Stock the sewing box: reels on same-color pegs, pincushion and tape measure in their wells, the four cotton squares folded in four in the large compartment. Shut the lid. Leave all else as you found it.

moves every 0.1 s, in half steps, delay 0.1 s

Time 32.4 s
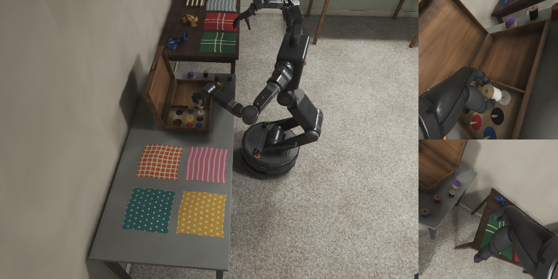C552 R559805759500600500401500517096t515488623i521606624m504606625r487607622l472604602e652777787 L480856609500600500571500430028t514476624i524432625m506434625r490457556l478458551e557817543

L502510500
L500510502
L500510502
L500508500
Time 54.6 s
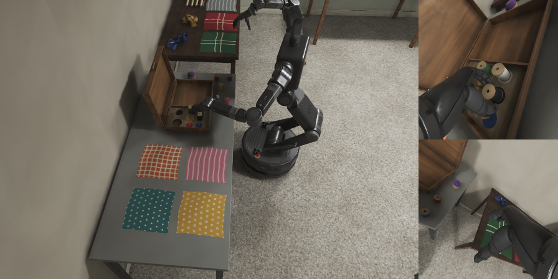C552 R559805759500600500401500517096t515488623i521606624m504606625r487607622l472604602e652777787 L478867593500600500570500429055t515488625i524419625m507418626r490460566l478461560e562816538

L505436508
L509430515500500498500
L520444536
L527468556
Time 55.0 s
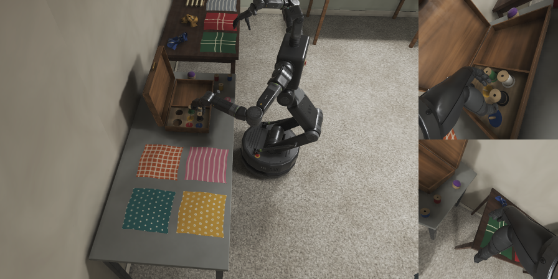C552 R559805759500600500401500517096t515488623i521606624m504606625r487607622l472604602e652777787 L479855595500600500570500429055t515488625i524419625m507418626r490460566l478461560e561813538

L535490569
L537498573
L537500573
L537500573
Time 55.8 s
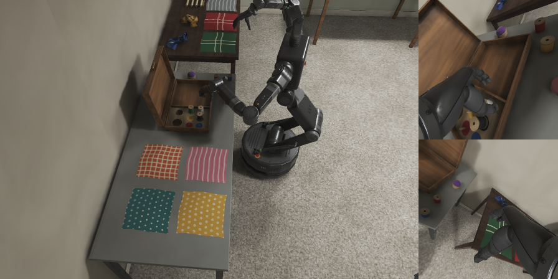C552 R559805759500600500401500517096t515488623i521606624m504606625r487607622l472604602e652777787 L495853626500600500570500429055t515488625i524419625m507418626r490460566l478461560e556819545

L539500571
L539500571500498500500
L537500571
L537500571
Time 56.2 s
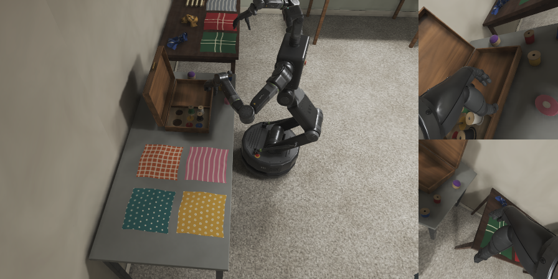C552 R559805759500600500401500517096t515488623i521606624m504606625r487607622l472604602e652777787 L503854640500600500571500430055t515488625i524419625m507418626r490460566l478461560e551825553

L537500573e473520551
L537502573
L537500571
L539502571
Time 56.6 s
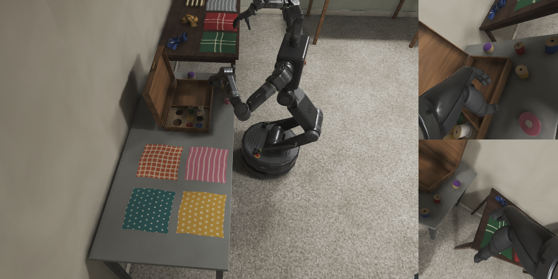C552 R559805759500600500401500517096t515488623i521606624m504606625r487607622l472604602e652777787 L509854653500600500571500430055t515488625i524419625m507418626r490460566l478461560e545829565

L537500571
L537500569
L537500569
L537500569
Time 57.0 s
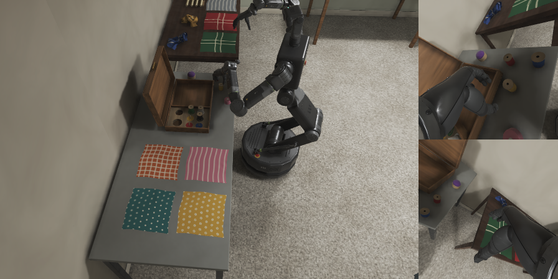C552 R559805759500600500401500517096t515488623i521606624m504606625r487607622l472604602e652777787 L517854668500600500571500430055t515488625i524419625m507418626r490460566l478461560e542834579

L537500571
L537500571
L537500569
L539500569
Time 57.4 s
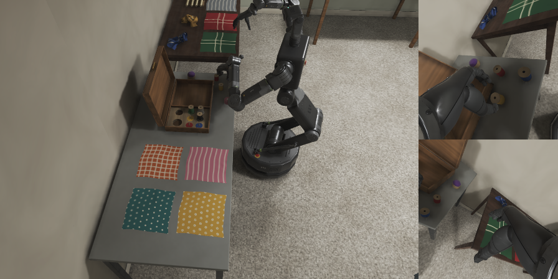C552 R559805759500600500401500517096t515488623i521606624m504606625r487607622l472604602e652777787 L525855683500600500571500430055t515488625i524419625m507418626r490460566l478461560e540837594

L539500569e497502573
L539502569
L532514563
L529534555
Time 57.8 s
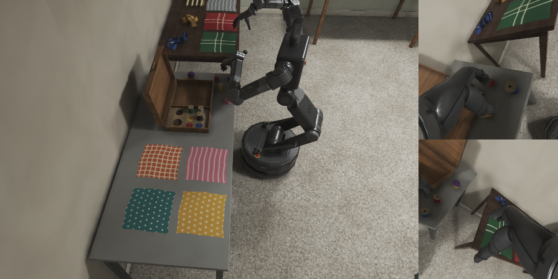C552 R559805759500600500401500517096t515488623i521606624m504606625r487607622l472604602e652777787 L532855697500600500571500430055t515488625i524419625m507418626r490460566l478461560e540837609

L519556534
L511570515
L504570502
L500560498
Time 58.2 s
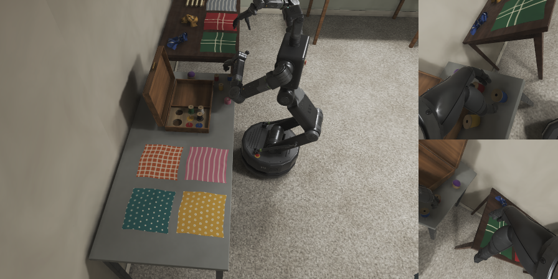C552 R559805759500600499401500517096t515488623i521606624m504606625r487607622l472604602e652777787 L536869704501600500571499430055t515488625i524419625m507418626r490460566l478461560e545843611

L500544498
L500530498
L500512498
hold
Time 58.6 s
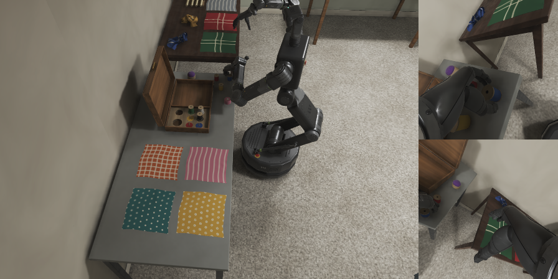C552 R559805759500600500401500517096t515488623i521606624m504606625r487607622l472604602e652777787 L536876704500600500571500430055t515488625i524419625m507418626r490460566l478461560e547846609

hold
hold
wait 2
L502498496e494494499
hold
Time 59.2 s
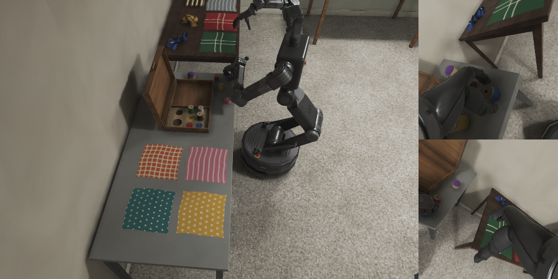C552 R559805759500600499401500517096t515488623i521606624m504606625r487607622l472604602e652777787 L536876704500600500571500430055t515488625i524419625m507418626r490460566l478461560e547846609

L500498496
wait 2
Lt500499500i500501500m499502500
Lt500495500i500505500m499506500
hold
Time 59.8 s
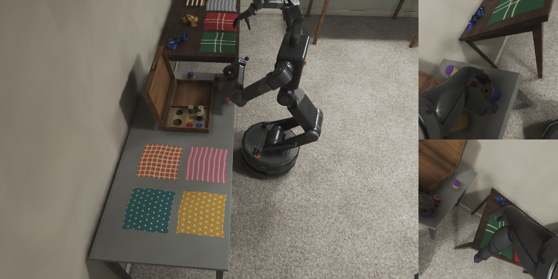C552 R559805759500600499401500517096t515488623i521606624m504606625r487607622l472604602e652777787 L536876704500600500571500430049t515485625i524421625m506422626r490460566l478461560e546845609

Lt500496500i500505500m500506500
Lt500496500i500505500m500506500
Lt500496500i500505500m500506500
Lt500496500i500505500m500506500
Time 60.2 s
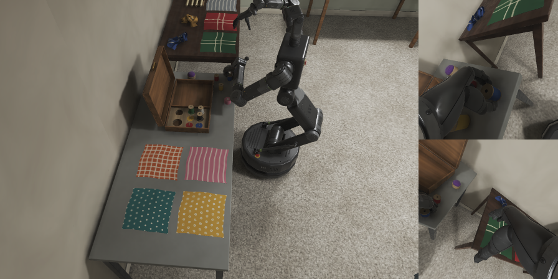C552 R559805759500600499401500517096t515488623i521606624m504606625r487607622l472604602e652777787 L536876704500600500571500430039t515481625i524427625m506428626r490460566l478461560e546845609

Lt500495500i500505500m500506500
Lt500495500i500505500m500506500
Lt500499500i500505500m500501499
Lt500496499i500501500m500503499
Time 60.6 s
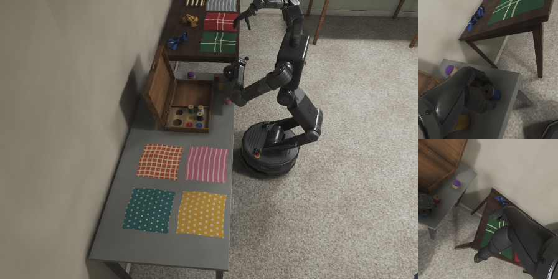C552 R559805759500600499401500517096t515488623i521606624m504606625r487607622l472604602e652777787 L536876704500600500571500430032t515480625i524432626m506433626r490460566l478461560e546845609

Lt501487497i499504498m500507497r500500498l501500498
Lt502478494i498508497m500511496r500500497
Lt502475493i498511497m500512495r500500497l501500497
Lr500500497
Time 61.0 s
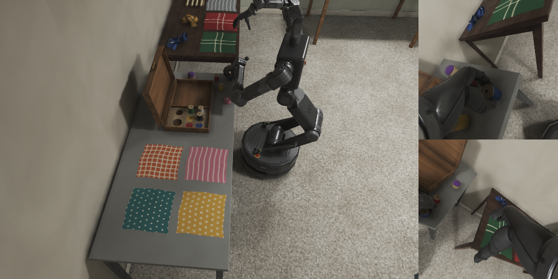C552 R559805759500600499401500517096t515488623i521606624m504606625r487607622l472604602e652777787 L536876704500600500571500430029t516477624i524432625m506433625r490460563l479461558e546845609

Li499512497m499512495r500500497l501500497
Lt501477494r500500497
Lr500500497l500500498
Lm500512496r500499497l500500498
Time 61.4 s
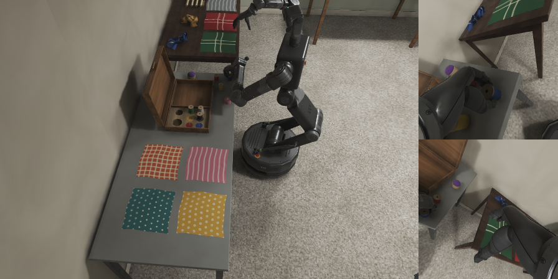C552 R559805759500600499401500517096t515488623i521606624m504606625r487607622l472604602e652777787 L536877704500600500571500430029t516477624i524432625m506434625r490460560l479461555e546845609

hold
L500496498r500499498l500499498
L500488498
L500476498
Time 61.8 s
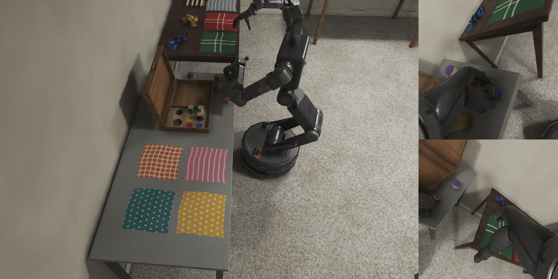C552 R559805759500600499401500517096t515488623i521606624m504606625r487607622l472604602e652777787 L536876704500600500571500430029t516477624i524432625m506434626r490459557l479460552e546845609

L502458498i498511497r499499499l500499499
L502444498
L502430498
L500422496r500498499l500499499
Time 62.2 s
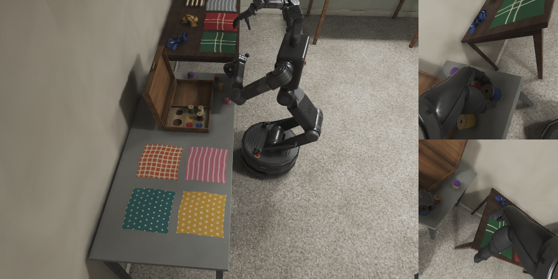C552 R559805759500600499401500517096t515488623i521606624m504606625r487607622l472604602e652777787 L536865704500600500571500430029t516477624i524432625m506434626r490458556l478459551e543842611

L495424486
L489432473
L479454452
L472472436
